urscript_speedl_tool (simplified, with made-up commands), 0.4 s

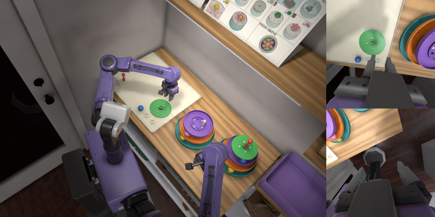R 255 1001 316, 0 100 0, 43 0 -90, 94. L 132 1179 826, 1 100 0, 65 -1 -76, 31. Base. Camera 1367, 7 84 53, 100 -8 0

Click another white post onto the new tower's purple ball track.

right: speedl(in_tool([0.000, 0.000, 0.000, 0.00, 0.00, 0.00]), a=5)
right: rq_move(0)
left: speedl(in_tool([-0.070, -0.236, 0.038, 0.00, 0.00, 0.00]), a=5)
left: rq_move(172)
set_base([0.000, 0.000, 0.000])
